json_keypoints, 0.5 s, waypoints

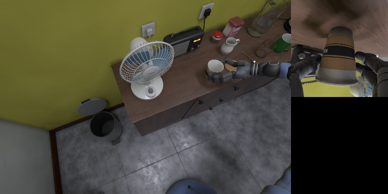R 358 -893 896, 87 1 -49, -2 100 0, 77, tips 0 -53 177, 15 47 178, -15 46 178. Camera 514 -309 1615, 20 -34 -92, -91 -40 -5
{"arm": {"points": [253.4, -894.7, 954.7, 359.0, -941.5, 896.3, 357.5, -844.3, 896.5], "thumb": [0.0, -53.4, 176.6], "index": [15.2, 46.7, 178.1], "middle": [-15.2, 45.8, 178.1]}}

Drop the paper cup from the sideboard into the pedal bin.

{"arm": {"points": [251.8, -895.4, 954.4, 357.3, -932.8, 896.0, 356.1, -854.5, 896.2], "thumb": [0.0, -48.4, 176.6], "index": [15.2, 44.0, 178.2], "middle": [-15.2, 41.6, 178.2]}}
